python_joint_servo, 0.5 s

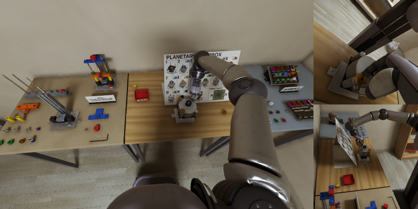R joints 95 30 55 47 134 103 28, 512 -232 125, 1 0 -100, -95 31 -1, 11, tips 13 23 104, 12 55 105, 5 37 54, -8 35 49. Torso joints 809. Base. Camera 122 -6 669, 55 -4 -83, -7 -100 0
arm.servo_j([1.661, 0.517, 0.962, 0.813, 2.337, 1.794, 0.491])
arm.gripper.move(0.011)
arm.move_thumb(0.013, 0.023, 0.104)
arm.move_index(0.012, 0.055, 0.105)
arm.move_middle(0.005, 0.037, 0.054)
arm.move_ring(-0.008, 0.035, 0.049)
torso.move(0.809)
base.move(0.000, 0.000, 0.000)

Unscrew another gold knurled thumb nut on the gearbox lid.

arm.servo_j([1.845, 0.498, 0.828, 1.321, 1.758, 1.671, -0.361])
arm.gripper.move(0.000)
arm.move_thumb(0.013, 0.032, 0.102)
arm.move_index(0.014, 0.045, 0.102)
arm.move_middle(0.005, 0.038, 0.052)
arm.move_ring(-0.008, 0.035, 0.048)
